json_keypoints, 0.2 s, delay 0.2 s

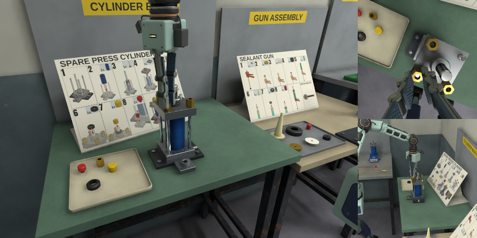R 480 246 201, 0 1 -100, 57 -82 -1, 18. Base. Camera -9 458 400, 80 -40 -44, -45 -89 -1
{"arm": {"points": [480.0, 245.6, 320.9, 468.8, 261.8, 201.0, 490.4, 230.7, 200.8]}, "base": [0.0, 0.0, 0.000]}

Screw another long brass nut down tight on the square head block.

{"arm": {"points": [480.0, 245.8, 320.9, 465.3, 267.4, 200.9, 494.7, 223.4, 201.0]}, "base": [-0.1, 0.0, 0.000]}
